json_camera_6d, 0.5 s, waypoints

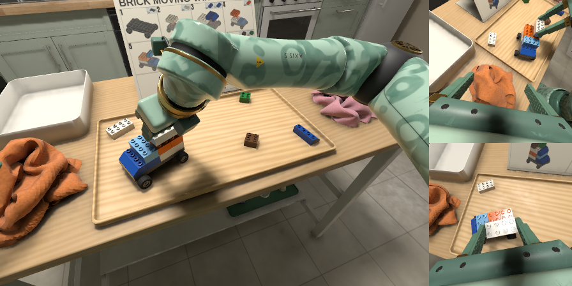R -104 -33 415, -41 28 87, 72 -49 49, 62. L -364 4 320, 44 24 87, 70 51 -50, 110. Base. Head -21 45. Camera 380, 0 -70 -71
{"right": {"position": [-0.104, -0.033, 0.415], "rotation": [-0.564, -0.826, -0.005, 0.716, -0.493, 0.494], "gripper": 0.062}, "left": {"position": [-0.364, 0.004, 0.320], "rotation": [0.562, -0.825, -0.052, 0.702, 0.510, -0.497], "gripper": 0.110}, "base": [0.000, 0.000, 0.000], "head": [-0.362, 0.788]}

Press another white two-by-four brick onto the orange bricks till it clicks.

{"right": {"position": [-0.104, -0.031, 0.418], "rotation": [-0.564, -0.826, -0.006, 0.716, -0.493, 0.495], "gripper": 0.048}, "left": {"position": [-0.363, 0.004, 0.320], "rotation": [0.562, -0.825, -0.053, 0.702, 0.510, -0.497], "gripper": 0.110}, "base": [0.000, 0.000, 0.000], "head": [-0.363, 0.790]}
